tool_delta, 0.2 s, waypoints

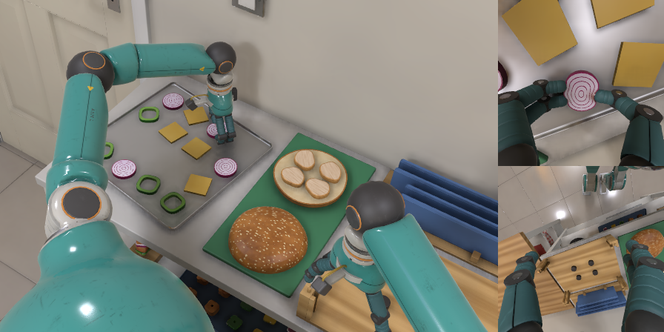R 185 886 521, 0 100 0, -63 0 78, 126, tips 0 -75 146, 12 74 147, -12 74 147. L -29 1165 1165, -1 100 1, -33 -1 94, 35, tips 0 26 128, 12 -26 130, -12 -26 129. Base. Camera 1168, 3 74 67, 100 -4 0

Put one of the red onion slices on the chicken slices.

R500500500 L500500498501500501486t500494498i500506499m500505499 B500500500
